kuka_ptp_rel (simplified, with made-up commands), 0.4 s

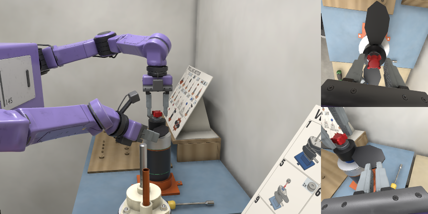R joints 83 55 81 120 -141 -33 -115, 550 -49 234, 65 60 -47, 68 -73 0, 12. L joints 105 20 79 77 71 107 117, 560 61 280, 0 0 -100, 99 10 0, 44. Torso joints 747. Base. Camera 598 -827 535, -3 97 -26, 100 3 0

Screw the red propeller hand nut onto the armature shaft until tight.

R: PTP_REL {A1 0.01, A2 -0.02, A3 -0.01, A4 -0.05, A5 0.02, A6 0.04, A7 -0.03}
L: PTP_REL {A1 -0.03, A2 -0.06, A3 -0.02, A4 -0.10, A5 0.03, A6 -0.02, A7 0.03}
L: GRIP(25.2)
